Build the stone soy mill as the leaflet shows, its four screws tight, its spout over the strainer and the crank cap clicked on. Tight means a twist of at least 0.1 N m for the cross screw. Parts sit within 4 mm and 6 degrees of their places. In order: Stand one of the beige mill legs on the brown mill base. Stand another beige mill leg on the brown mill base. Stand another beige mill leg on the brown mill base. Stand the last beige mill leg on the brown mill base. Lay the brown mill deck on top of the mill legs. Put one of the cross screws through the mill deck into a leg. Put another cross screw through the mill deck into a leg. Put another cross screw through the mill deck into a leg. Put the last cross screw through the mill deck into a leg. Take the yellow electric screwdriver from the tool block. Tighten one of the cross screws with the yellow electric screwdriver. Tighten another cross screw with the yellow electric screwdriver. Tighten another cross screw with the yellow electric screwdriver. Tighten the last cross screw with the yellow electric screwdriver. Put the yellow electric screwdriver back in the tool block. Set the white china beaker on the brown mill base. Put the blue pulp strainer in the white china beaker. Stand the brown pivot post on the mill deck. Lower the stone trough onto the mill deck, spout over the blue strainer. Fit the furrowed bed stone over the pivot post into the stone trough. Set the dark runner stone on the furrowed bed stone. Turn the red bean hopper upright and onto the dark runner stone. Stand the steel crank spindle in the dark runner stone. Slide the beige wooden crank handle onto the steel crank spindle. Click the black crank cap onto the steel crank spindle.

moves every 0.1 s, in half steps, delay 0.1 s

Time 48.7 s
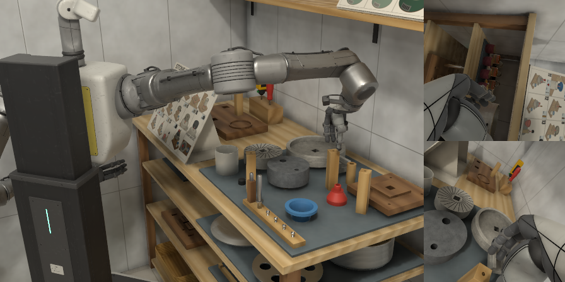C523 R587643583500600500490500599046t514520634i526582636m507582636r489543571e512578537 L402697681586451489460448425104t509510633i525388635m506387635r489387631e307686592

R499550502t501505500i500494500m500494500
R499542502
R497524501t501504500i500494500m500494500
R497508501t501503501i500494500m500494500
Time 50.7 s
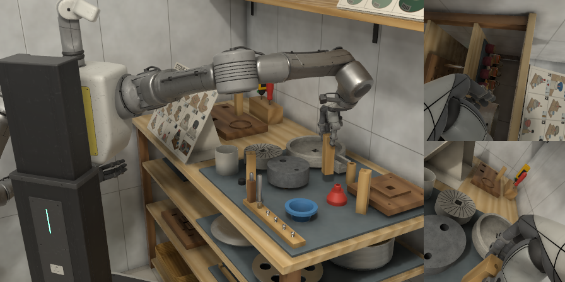C523 R584643593500600500482500598023t515529634i526568635m507568635r489544563e513577538 L402697681586450489460448424104t509510633i525388635m506387635r489387631e307686592

R461468603500484500500t502523493r500501499
R459474604502484501500t502523493r500502499
R457478603502484501500t502523493
R454480604502486501500t502523493
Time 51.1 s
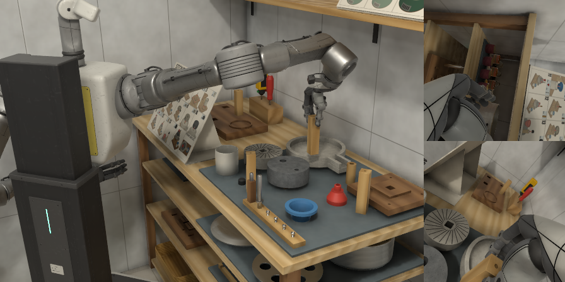C523 R577636614500600499471501596023t515529634i526568635m508568635r489546560e517575543 L402697681586451489460448425104t509510633i525388635m506387635r489387631e307686592

R452484604502486501500t502523493
R452488604502486501500t502523493
R452490604502486501500t502523493
R451492603502486501500t502523493
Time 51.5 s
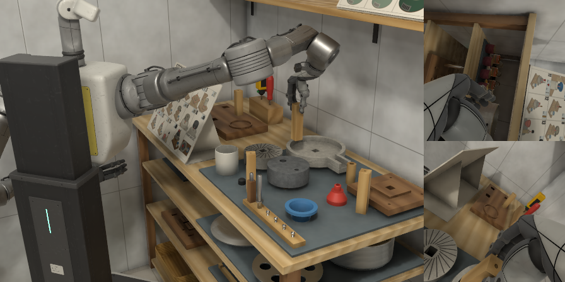C523 R566632638500600499460501591022t515529634i526568635m508568635r489547560e525574552 L402697681586451489460448425104t509510633i525388635m506387635r489387631e307686592

R449494602502486501500t502523493
R449496602500486500500t502523493
R449496602501486498500t502523493
R447498601503486499500t502523493
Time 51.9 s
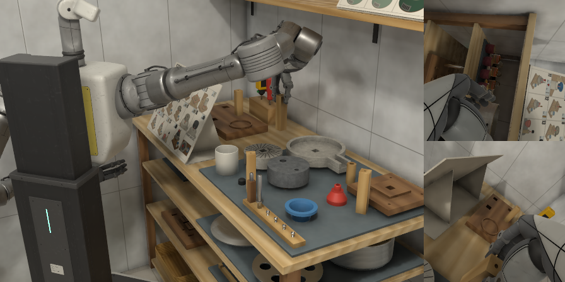C523 R557632657500600499452501588022t515529634i526568635m508568635r489547560e532575562 L402697681586451489460448425104t509510633i525388635m506387635r489387631e307686592

R445498601502488501500t502523493
R446500599502488501500t502523493
R446502599503488499500t502523493
R443504600503490499500t502523493
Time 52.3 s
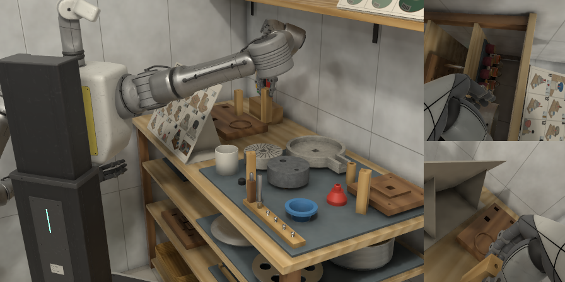C523 R545632681500600499442501582022t515529634i526568635m508568635r489547560e541577582 L402697681586451489460448425104t509510633i525388635m506387635r489387631e307686592

R444504598502490501500t502523493
R444504598502490501500t502523493
R444506598503492499500t502523493
R444506598503492499500t502523493e507510596
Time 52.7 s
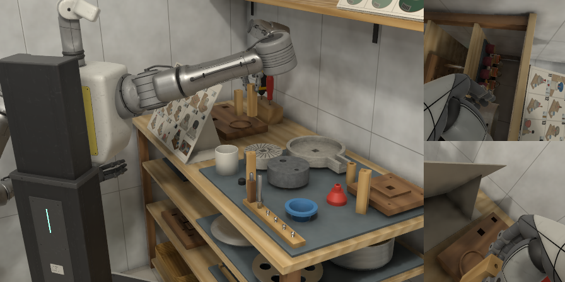C523 R535633700500600499437500578022t515529634i526568635m508568635r489547560e545580597 L402697681586451489460448425104t509510633i525388635m506387635r489387631e307686592

R444506598502494501500t502523493e501508600
R444506598501494498500t502523493
R444508598501496498500t502523493
R446510599503498499500t502523493
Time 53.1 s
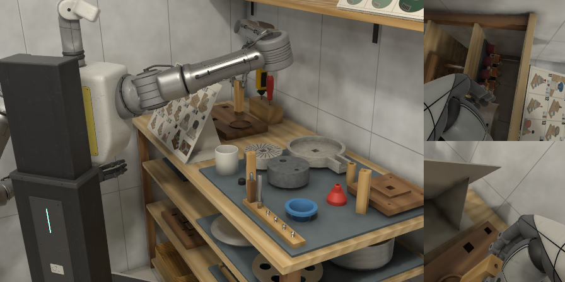C523 R524635721500600499433501574022t515529634i526568635m508568635r489547560e546582618 L402697681586451489460448425104t509510633i525388635m506387635r489387631e307686592

R448510598t502523493i498489497
R451508601503502499500t502523493e471508601
R455508603503506499500t502523493e465506600
R460508605503510499500t502523493e459510598
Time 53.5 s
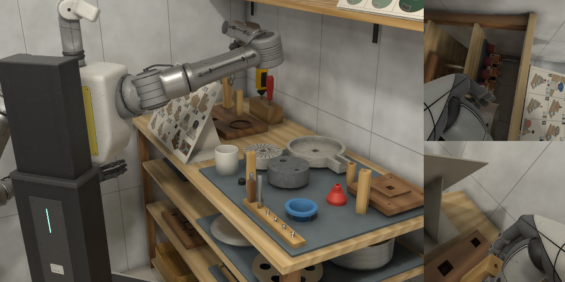C523 R512638745500600499433501574023t515529634i526568636m508568636r489547560e540585645 L402697681586451489461448425104t509510633i525388635m506387635r489387631e307686592

R473508606503518499500t502523493e454510594
R489506604503526499500t502523493
R514508590503530499500t502523493
R533516570503532499500t501523493
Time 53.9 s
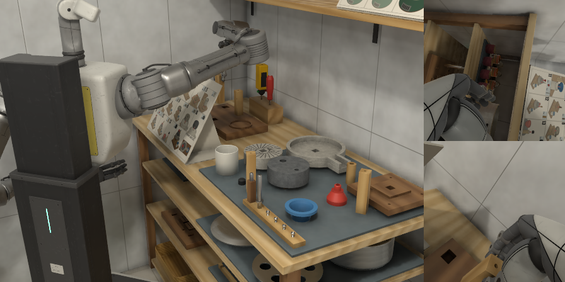C523 R507640767499600499444500583023t515529634i526568636m508568636r489547560e530588663 L402697681586451489460448425104t509510633i525388635m506387635r489387631e307686592

R532528542503524499500t501523493
R521536517503512497500t501523493
R512526503t501523493
R505508498501502498500t501523493
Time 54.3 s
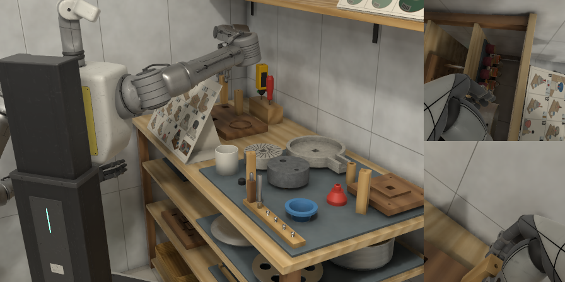C523 R512646775500600500455500589023t515529634i526568636m508568636r489547560e528592667 L402697681586451489460448425104t509510633i525388635m506387635r489387631e307686592

Rt501523493
Rt501523493
Rt501523493
Rt501523493
R500496496t501523493
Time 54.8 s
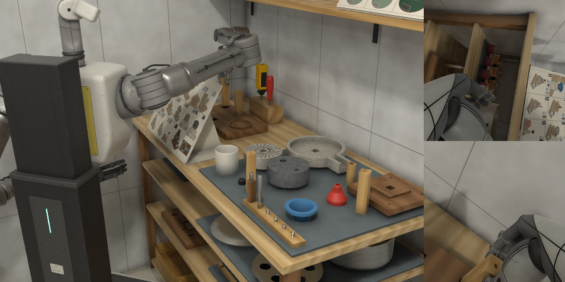C523 R513647775500600500456500590023t515529634i526568636m508568636r489547560e528592667 L402697681586451489460448425104t509510633i525388635m506387635r489387631e307686592

Rt501523493
Rt501523493
Rt501523493
Rt501523493
Rt501523493
R497500497500502500500t501523493
R497502497500504500500t501523493
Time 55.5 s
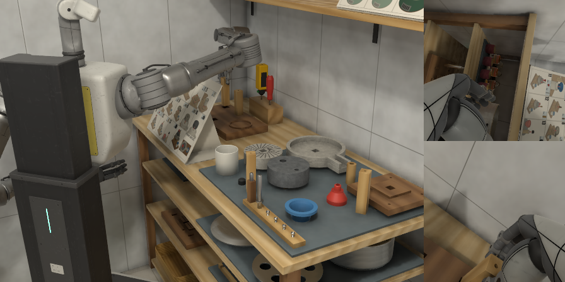C523 R513646775500600500456500590023t515529634i526568636m508568636r489547560e528592666 L402697681586451489460448425104t509510633i525388635m506387635r489387631e307686592

R499504497500504500500t501523493e498494499
R498504499t501523493
R498504499t501523493
Rt501523493
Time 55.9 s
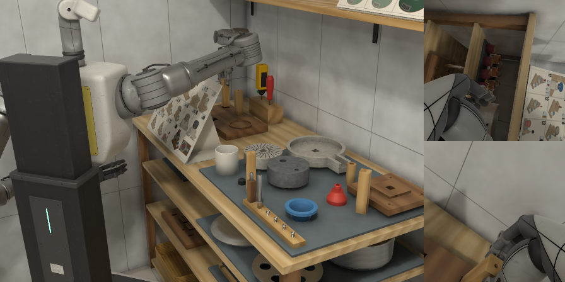C523 R513648775500600500458500591023t515529634i526568636m508568636r489547560e528591666 L402697681586451489460448425104t509510633i525388635m506387635r489387631e307686592

Rt501523493
Rt501523493
Rt501523493
Rt501523493
Rt501523493
R498502499t501523493
R496506498t501523493
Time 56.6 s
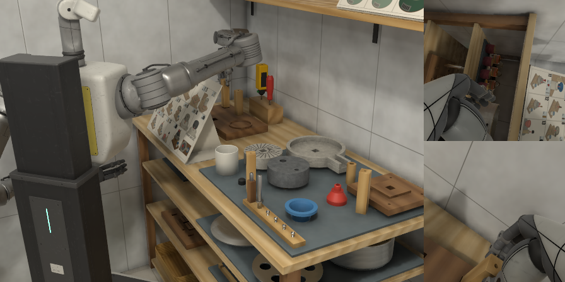C523 R513648775500600500458500591023t515529634i526568636m508568636r489547560e528591666 L402697681586451489460448425104t509510633i525388635m506387635r489387631e307686592

R496508498t501523493
R499508497t501523493
R499510497t501523493
R498510499t501523493
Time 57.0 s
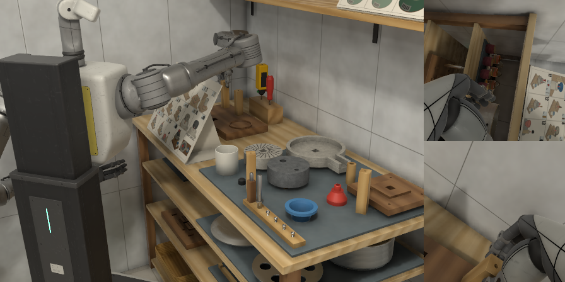C523 R513650775500600499458500591023t515529634i526568636m508568636r489547560e528592666 L402697681586451489460448425104t509510633i525388635m506387635r489387631e307686592

R498510499t501523493
R498508499t501523493
R499508497t501523493m498489496
R499506497t501523493
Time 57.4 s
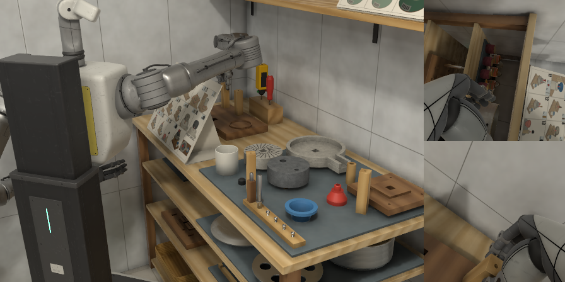C523 R513653775500600499458500591023t515529634i526568636m508568636r489547560e528593666 L402697681586451489460448425104t509510633i525388635m506387635r489387631e307686592

R499504497t501523493
R498502499499502502500t501523493
Rt501523493
R499502497500500500500t501523493
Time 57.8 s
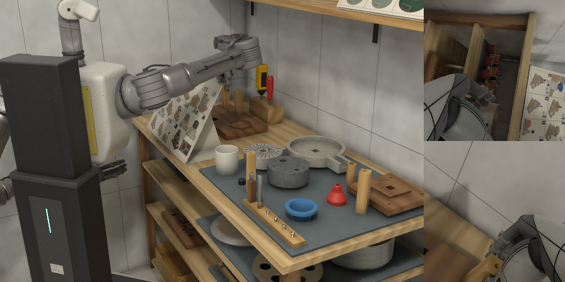C523 R513653775499600500458500591023t515529634i526568636m506568636r489547560e529594666 L402697681586451489460448425104t509510633i525388635m506387635r489387631e307686592

Rt501523493
Rt501523493
Rt500517495i499492497m500492497
Rt500506499i500497499m500497499
R499500497t500499500i500501500m500501500
hold
Ri500501500m500501500
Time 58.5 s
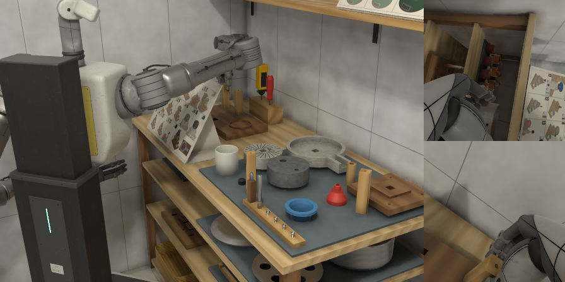C523 R513653775499600500458500591025t515527635i526569636m506569636r489547560e529594666 L402697681586451489460448425104t509510633i525388635m506387635r489387631e307686592

R498498499t500499500i500501500m500501500
Rt500497500i500503500m500503500
Rt499494500i500508500m500508500r500498503
R497492497t499492500i500510500m500510500r500497507
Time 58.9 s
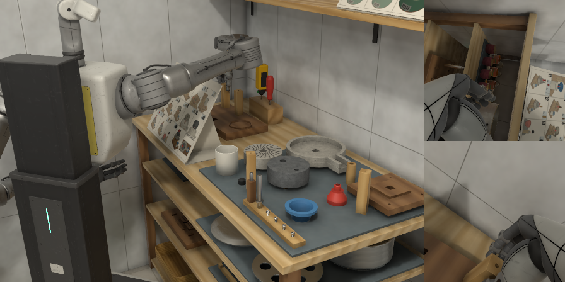C523 R513654775499600500458500591030t514526635i526571636m506572636r489547560e529594666 L402697681586451489460448425104t509510633i525388635m506387635r489387631e307686592

R497470497t499495500r500497507
R500446496t500503500i500499500m501499500r500498507
R505434478500502500500t500501500i500500499m501500500r500499505
R512440451500504500500t500499499i500502499m501502499e525464456
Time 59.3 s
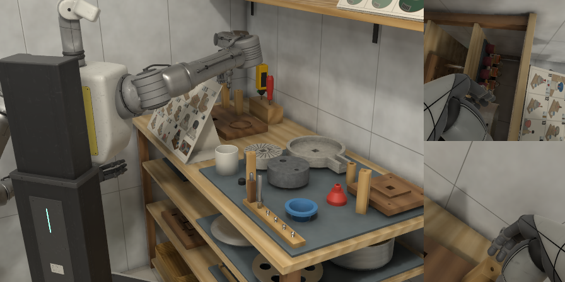C523 R513647775499600500458500591040t514522635i526578636m507578636r489543569e530590664 L402697681586451489460448425104t509510633i525388635m506387635r489387631e307686592

R522454422501506503500i500504500e541462422
R531472400503508503500t500498500e550468402
R537484392502508505500
R539492391500510504500
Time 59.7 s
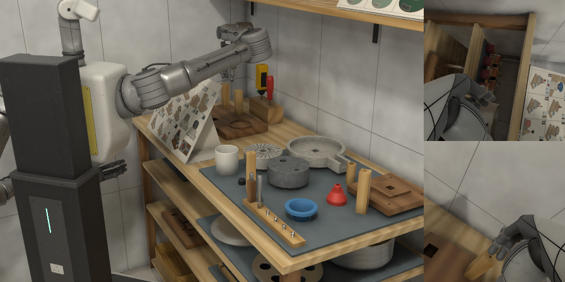C523 R517639761498600501462498593046t514520634i526582635m507581635r489543571e537584650 L402697681586451489460448425104t509510633i525388635m506387635r489387631e307686592

R540496393498510504500
R540498393498510504500
R542500394500510506500
R545500393500510506500
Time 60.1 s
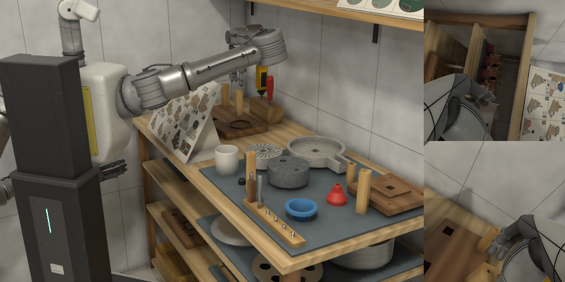C523 R527638736496600503470496595046t513520634i526582636m507582635r489543571e545582621 L402697681586451489460448425104t509510633i525388635m506387635r489387631e307686592

R547502394498510504500
R546502396498510504500
R544504395498510506500
R546502396498510506500
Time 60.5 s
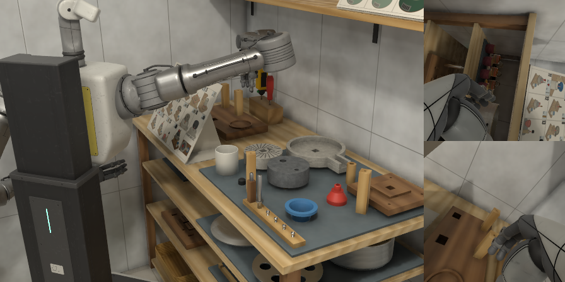C523 R536638717493600504476495597046t513520634i526582636m507582635r489543571e546581604 L402697681586451489460448425104t509510633i525388635m506387635r489387631e307687592

R546502396498512504500
R548502396498512504500
R548504395498512506500
R548502396498510506500
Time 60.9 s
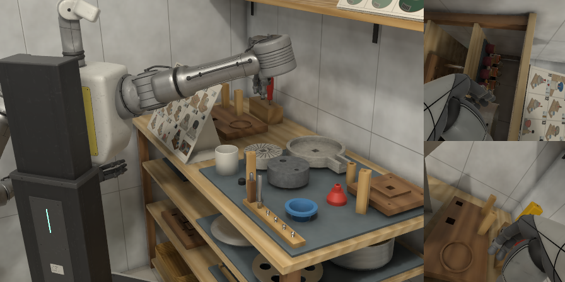C523 R547639692490599505486494599046t513520634i526582636m507582635r489543571e541578578 L402697681586451489460448425104t509510633i525388635m506387635r489387631e307687592

R546502396498512504500
R546502396498512504500e464498424
R546500396498512506500
R548500396498512506500
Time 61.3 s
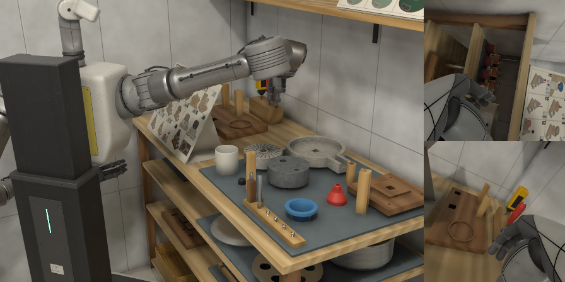C523 R556640673488599505494494600046t513520634i526582636m507582635r489543571e535577566 L402697681586451489460448425104t509510633i525388635m506387635r489387631e307687592

R548500396498512504500
R546500396498512504500
R545498397498512506500
R546498396498512506500
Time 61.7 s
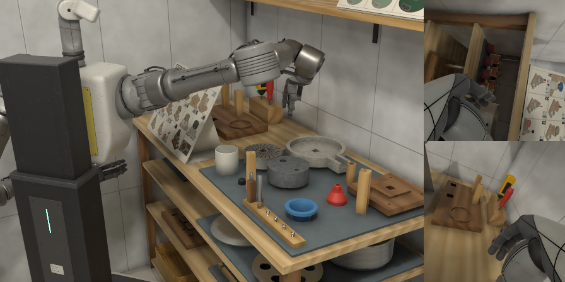C523 R566640652485599506503494600046t513520634i526582636m507582635r489543571e527577553 L402697681586451489460448425104t509510633i525388635m506387635r489387631e307687592

R544498395498512504500
R544498395498514504500e472512462
R541496396498514504500
R541496396496512505500
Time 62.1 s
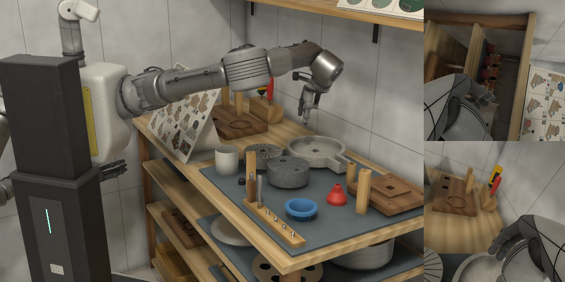C523 R576640627482598508514494599046t513520634i526582636m507582635r489543571e518579542 L402697681586451489460448425104t509510633i525388635m506387635r489387631e307686592

R540496395496512505500
R539496397498514504500
R538496394498514504500
R538494394498512504500
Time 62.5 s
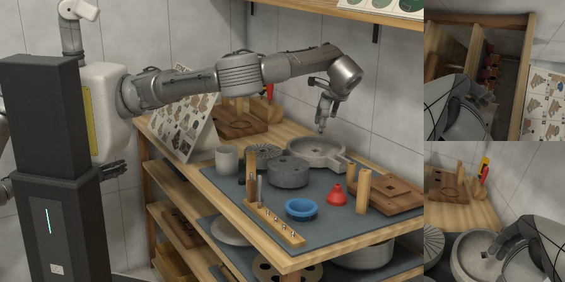C523 R585640605480597509523495597046t513520634i526582636m507582635r489543571e515581538 L402697681586451489460448425104t509510633i525388635m506387635r489387631e307686592

R538494394497512503500
R535494395497514503500
R534496393497514503500
R531494394498514504500
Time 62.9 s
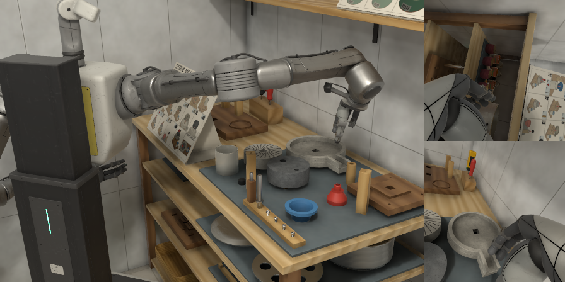C523 R592639585478597510531497595046t513520634i526582636m507582635r489543571e514582537 L402697681586451489460448425104t509510633i525388635m506387635r489387631e307686592

R530496393498514506500
R528498392497514503500
R525502398497514503500
R520508411497512503500
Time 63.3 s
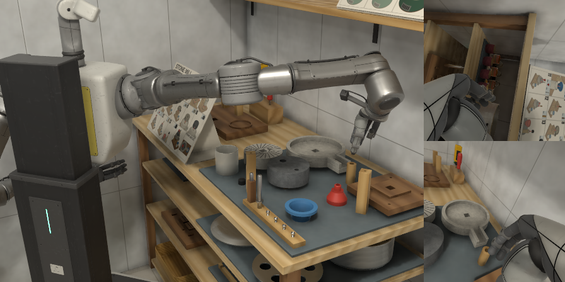C523 R598639562476596513541498591046t513520634i526582636m507582635r489543571e517585539 L402697681586451489460448425104t509510633i525388635m506387635r489387631e307686592

R513518438497508503500
R507524464
R503516488
R499504497
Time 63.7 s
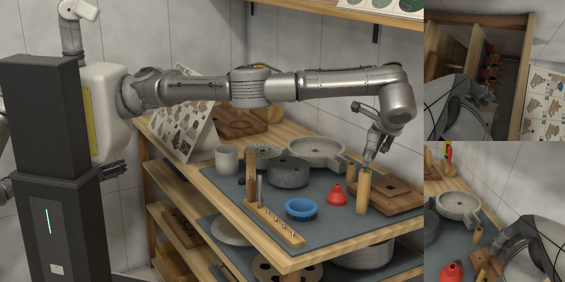C523 R601643547475596514547499588046t513520634i526582636m507582635r489543571e524590544 L402697681586451489460448424104t509510633i525388635m506387635r489387631e307686592

hold
hold
hold
hold
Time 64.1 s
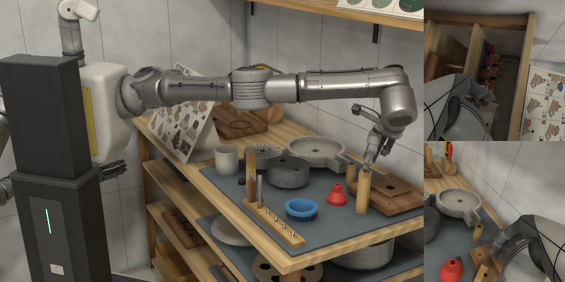C523 R601643547475596513546500589046t513520634i526582636m507582635r489543571e524590545 L402697681586451489460448425104t509510633i525388635m506387635r489387631e307686592

R498498504
R498498506
hold
hold
R497498503
